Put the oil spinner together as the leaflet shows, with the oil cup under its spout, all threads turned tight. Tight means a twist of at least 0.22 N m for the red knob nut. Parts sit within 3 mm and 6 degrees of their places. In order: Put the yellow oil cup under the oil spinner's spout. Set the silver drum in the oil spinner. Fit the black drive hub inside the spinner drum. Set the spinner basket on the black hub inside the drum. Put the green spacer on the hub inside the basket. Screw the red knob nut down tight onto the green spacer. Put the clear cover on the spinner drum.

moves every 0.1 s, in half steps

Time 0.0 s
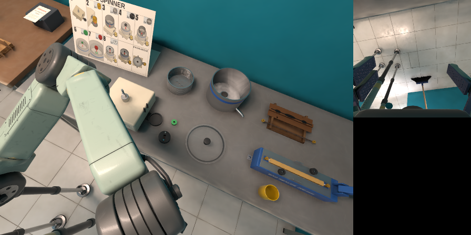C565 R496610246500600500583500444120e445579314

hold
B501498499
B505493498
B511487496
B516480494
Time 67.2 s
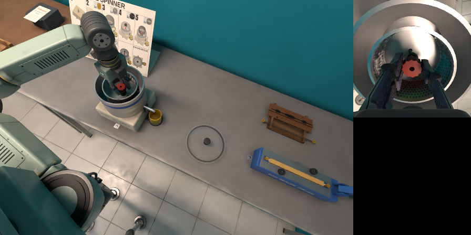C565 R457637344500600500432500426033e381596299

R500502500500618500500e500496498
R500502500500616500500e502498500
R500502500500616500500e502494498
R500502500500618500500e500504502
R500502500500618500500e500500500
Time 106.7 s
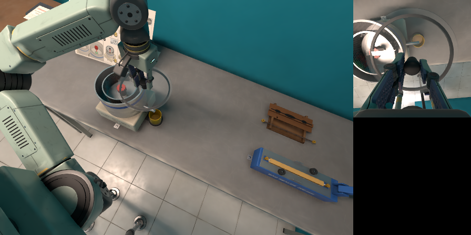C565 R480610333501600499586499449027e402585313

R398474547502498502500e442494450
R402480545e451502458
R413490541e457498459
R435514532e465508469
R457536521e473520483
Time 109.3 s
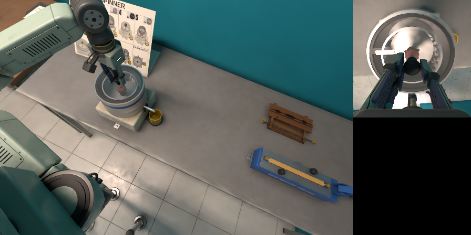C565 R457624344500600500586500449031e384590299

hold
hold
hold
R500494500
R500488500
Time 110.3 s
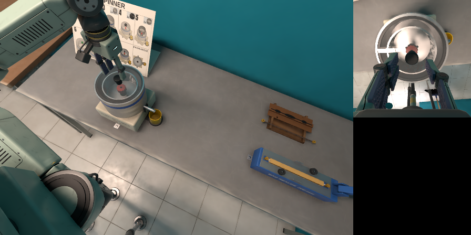C565 R457612344500600500587500450053e386585298

R500466500e510494508
R500482500
hold
R500498500
hold
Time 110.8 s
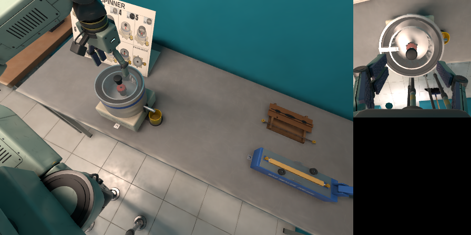C565 R457607344500600500587500450090e388584299

hold
hold
hold
hold
hold
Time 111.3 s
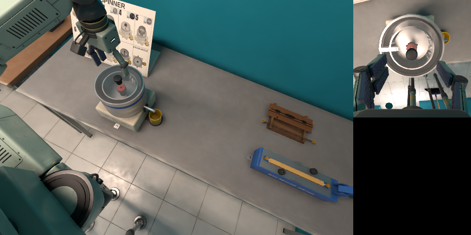C565 R457607344500600500587500450090e388584300

hold
hold
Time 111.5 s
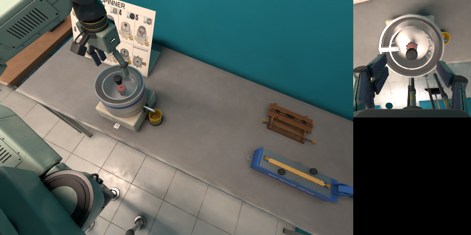C565 R457607344500600500587500450090e388584299

hold
hold
hold
hold
hold
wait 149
done
